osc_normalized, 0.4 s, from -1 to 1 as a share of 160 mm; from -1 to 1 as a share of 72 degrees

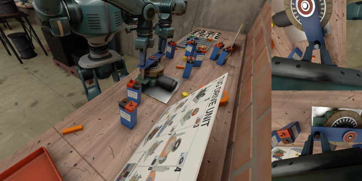R 361 61 1035, 0 1 -100, -55 83 1, 21. L 303 247 1038, 0 0 -100, -98 18 0, 21. Base. Camera 789 -303 1315, -62 46 -64, 59 80 1

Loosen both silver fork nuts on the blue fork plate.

[-0.003, 0.005, 0.001, 0.000, 0.007, -0.640, 0.62, 0.000, 0.000, 0.000, -0.001, 0.000, -0.643, 0.62, 0.000, 0.000, 0.000]
